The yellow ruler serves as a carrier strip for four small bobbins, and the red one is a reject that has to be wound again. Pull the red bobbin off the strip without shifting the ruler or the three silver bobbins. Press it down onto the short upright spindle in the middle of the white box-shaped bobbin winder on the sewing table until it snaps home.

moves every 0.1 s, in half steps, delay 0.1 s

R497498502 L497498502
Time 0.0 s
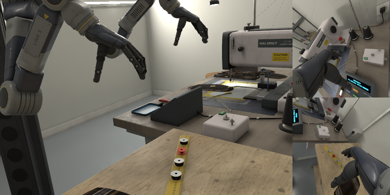C516 R479527423500600500600500506096t515488623i521606624m504606625r487607622l472604602e409537427 L541517519500600500400500493096t515512623i521394624m504394625r487393622l472396602e462517543

hold
Ri501500500r500489501l500498501
Ri502500500m501500500r500458494l502476507
Ri502500500m502500500r502437467l506446496
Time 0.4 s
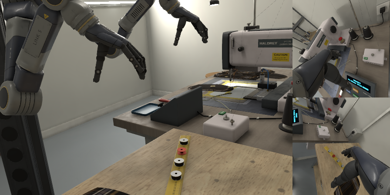C516 R479527423500600500600500506096t515488623i521606624m504606625r487604622l472604603e409537427 L541517519500600500400500494096t515512623i521394624m504394625r487393622l472396602e462517543

Rm502500500r503450448l507439468
Rr502477457l505462455
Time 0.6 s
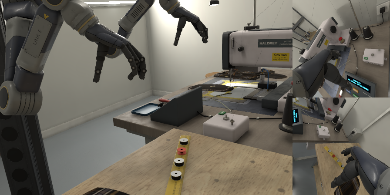C516 R479526423500600500600500506096t515488623i523605624m505606625r488550602l476562605e409537427 L541517519500600500400500494096t515512623i521394624m504394625r487393622l472396602e462517543

Rl501489465
Rl500500486
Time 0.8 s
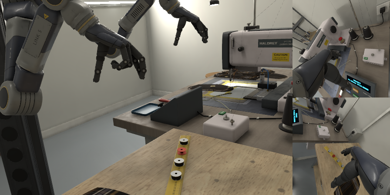C516 R479526423500600500600500506096t515488623i523606624m506606625r490540575l479538577e409537427 L541517519500600500400500494096t515512623i521394624m504394625r487393622l472396602e462517543

Rt500501500i501498501m500499500r500501495l500501494
R513506501500502500500t500509501i500488501m500491500
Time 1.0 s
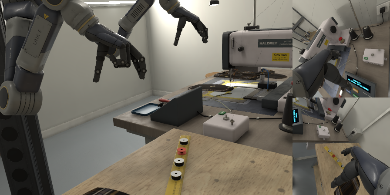C516 R479526423500600500600500506096t515488623i523606624m506606625r490539571l478538563e409537427 L541517519500600500400500494096t515512623i521394624m504394625r487393622l472396602e462517543

R533518499500506500500t500511501i500486501m500488500
R554532497499508498500t500514501i500489500m500488500
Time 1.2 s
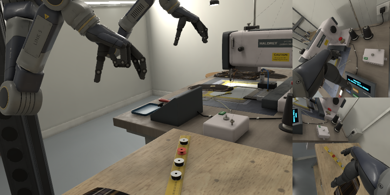C516 R481528423500600500600500505091t515493624i523597626m506601625r490540567l478539560e410537427 L541517519500600500400500493096t515512623i521394624m504394625r487393622l472396602e462517543

R570542496499512498500t500512500i500490499m500488500
R575550497499514498500t500513500i500489500m500488500
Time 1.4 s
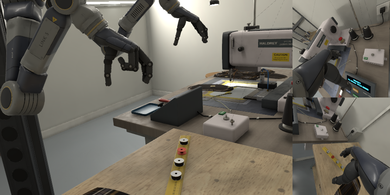C516 R486531423500600500600500503079t515499624i523592626m506595625r490540566l478539560e411537427 L541517519500600500400500493096t515512623i521394624m504394625r487393622l472396602e462517543

R574556495499514498500t500503500i500499500m500499500
R570562496499514498500t501515499i500494500m500494499r500500498l501500498e513500498
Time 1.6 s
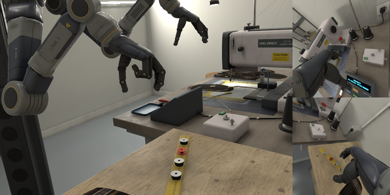C516 R494536422500600500600500498064t515507624i523585625m506587625r490540566l478539560e413537427 L541517519500600500400500493096t515512623i521394624m504394625r487393622l472396602e462517543

R565568497499512498500t500503500i500497500m500495500r500500499l501500500
R558574497501512497500t500513499i500492500m500492499r500500499l500500499
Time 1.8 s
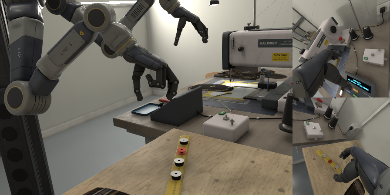C516 R504545422499600500600501492054t515514624i523582625m506585625r490540565l479539559e415537427 L541517519500600500400500493096t515512623i521394624m504394625r487393622l472396602e462517543

R549578498501514497500t501526494i499485498m500485497r500500497l500500498
R538578499499514498500t500497500i500501500m501500500r500500501l500500501
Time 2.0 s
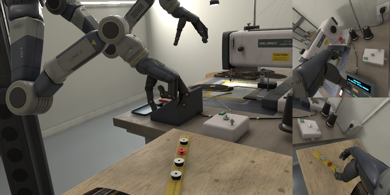C516 R509551421499600500599501488049t515516624i523580625m506581625r490540565l479539559e416537428 L541517519500600500400500493096t515512623i521394624m504394625r487393622l472396602e462517543

R526574502498512497500m500504501l500500501
R514562503498508497500
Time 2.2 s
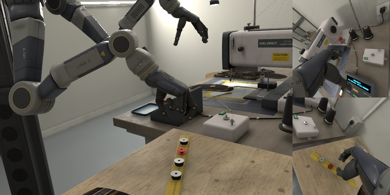C516 R514560421499600500599501483027t516531622i523572625m506573623r490540564l479539558e416538430 L541517519500600500400500493096t515512623i521394624m504394625r487393622l472396602e462517543

R506550501499506498500
R502536499
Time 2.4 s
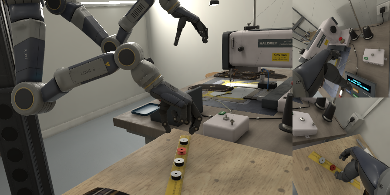C516 R516568421500600499598500480051t515514624i523580625m506580625r490540566l478539560e415539434 L541517519500600500400500493096t515512623i521394624m504394625r487393622l472396602e462517543

R498522501t500499500e496500501
R498510501
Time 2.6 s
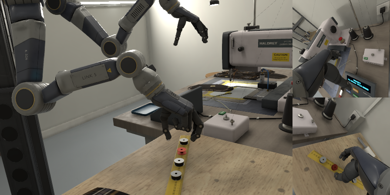C516 R516572421500600500598500479052t515514624i523581625m506581625r490540566l478539560e415539435 L541517519500600500400500493096t515512623i521394624m504394625r487393622l472396602e462517543

R498502501
hold
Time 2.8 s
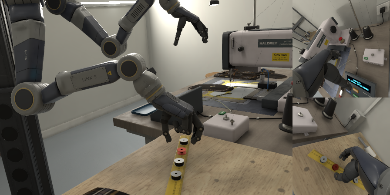C516 R516573421500600500598499479053t515513624i523581625m506581625r490540566l478539560e415539434 L541517519500600500400500493096t515512623i521394624m504394625r487393622l472396602e462517543

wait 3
R497498502
R495496503
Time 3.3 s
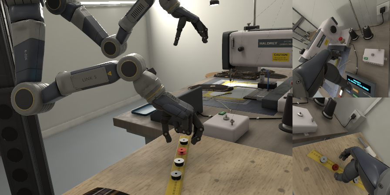C516 R516573421501600499598499479053t515513624i523581625m506581625r490540566l478539560e415539434 L541517519500600500400500493096t515512623i521394624m504394625r487393622l472396602e462517543

hold
hold
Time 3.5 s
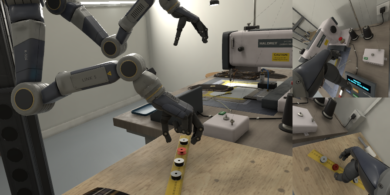C516 R516573421501600500598499479053t515513624i523581625m506581625r490540566l478539560e415539435 L541517519500600500400500493096t515512623i521394624m504394625r487393622l472396602e462517543

R498502501t500501500i500499500
R497512502t500504500i500498500m500499500
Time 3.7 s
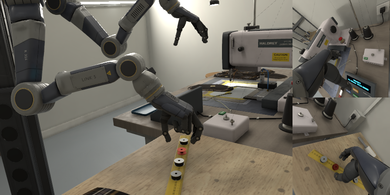C516 R516573421501600499598499479053t515513624i523581625m506581625r490540566l478539560e415539435 L541517519500600500400500493096t515512623i521394624m504394625r487393622l472396602e462517543

R497524502t501518498i500492499m500492499r500500498l501500498
R497528502t500503500i500498500m500499500r501500500l501500500
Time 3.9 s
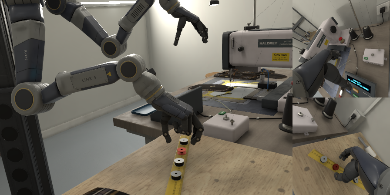C516 R516574421501600499598499479051t515514624i523580625m506581625r490540566l478539560e414540435 L541517519500600500400500493096t515512623i521394624m504394625r487393622l472396602e462517543

R496524501t501516497i499491499m500491498r500500498l501500499
R496516501t499493501i500501501m500500501r500500501l500500501
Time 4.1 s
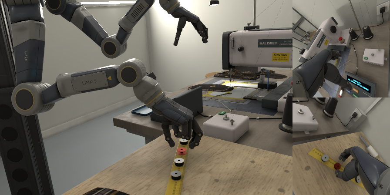C516 R516578421500600500598499479039t516523624i523576625m506577625r490540565l479539559e414540437 L541517519500600500400500493096t515512623i521394624m504394625r487393622l472396602e462517543

R497510502
R498504501i501504500
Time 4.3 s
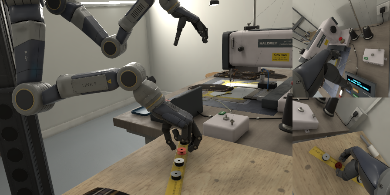C516 R516580421500600500598499479031t516527623i523572625m506573624r490540565l479539559e413540438 L541517519500600500400500493096t515512623i521394624m504394625r487393622l472396602e462517543

hold
hold
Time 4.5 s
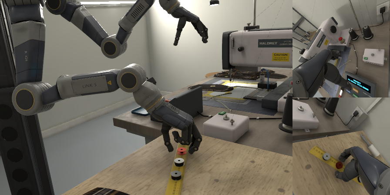C516 R516580421500600500598499479043t515518624i523576626m506576625r490540566l479539559e413540438 L541517519500600500400500493096t515512623i521394624m504394625r487393622l472396602e462517543

hold
Rt500505500i500496500m500495500
Rt500513500i500489500m500488500
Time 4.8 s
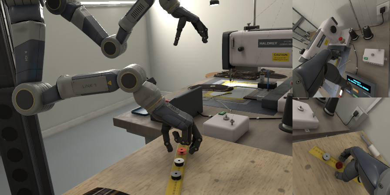C516 R516580421501600500598499479042t515518624i524576625m506575626r490540566l479539559e413540438 L541517519500600500400500493096t515512623i521394624m504394625r487393622l472396602e462517543

Ri500489500m500488500
Rt500511500i500489500m500494500
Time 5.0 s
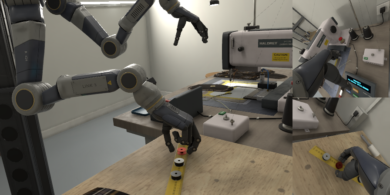C516 R516580421501600499598499479029t515525625i524569625m506568626r490540566l479539559e413540438 L541517519500600500400500493096t515512623i521394624m504394625r487393622l472396602e462517543

Rt500504500i500496500m500495500
Rt500500499i499500500m500498499
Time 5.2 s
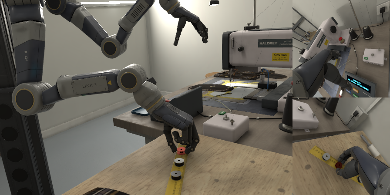C516 R516580421501600499598499479021t515529625i524565626m506565626r490540566l479539559e413540438 L541517519500600500400500493096t515512623i521394624m504394625r487393622l472396602e462517543

Rt501505498i499499499m500496498r500500499l500500499
Rt502511497i499496499m500495498r500500497l501500497
